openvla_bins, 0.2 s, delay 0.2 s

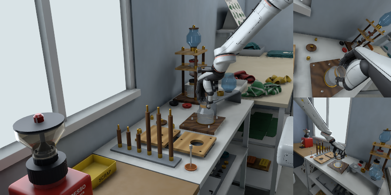R 295 27 1388, 4 95 32, -24 -30 92, 43, tips 21 34 176, 34 98 178, 9 99 177, -15 61 79, -31 60 72. Base. Camera 593, -5 -95 -31

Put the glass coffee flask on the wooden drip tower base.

128 128 128 128 128 128 54 128 126 129 128 129 128 128 129 129 128 128 128 128 128 128 128 128 128
